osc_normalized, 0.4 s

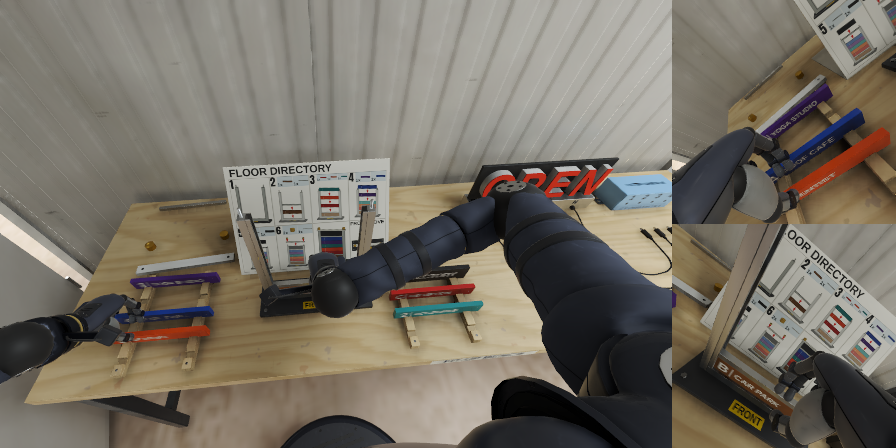R 437 -76 120, 7 3 -100, 98 -16 6, 18, tips 15 32 123, 24 65 125, 6 64 124, -10 40 65, -21 39 59. L 477 337 86, 0 0 -100, -98 20 0, 22, tips 15 -28 125, 24 -65 125, 6 -66 125, -10 -40 66, -21 -39 59. Base. Head -17 49. Camera 125 -22 698, 63 -19 -76, -29 -96 0

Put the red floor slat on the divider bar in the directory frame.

[-0.315, -0.384, -0.043, 0.067, -0.325, -0.016, 0.91, -0.003, 0.028, -0.008, -0.006, -0.013, -0.003, 0.000, -0.014, -0.005, 0.000, -0.001, -0.012, 0.006, 0.000, -0.015, 0.000, 0.000, 0.000, 0.000, 0.000, 0.000, 0.53, 0.000, 0.000, 0.000, 0.000, 0.000, 0.000, 0.000, 0.000, 0.000, 0.000, 0.000, 0.000, 0.000, 0.000, 0.000, 0.000, 0.000, 0.000, 0.000, 0.000]
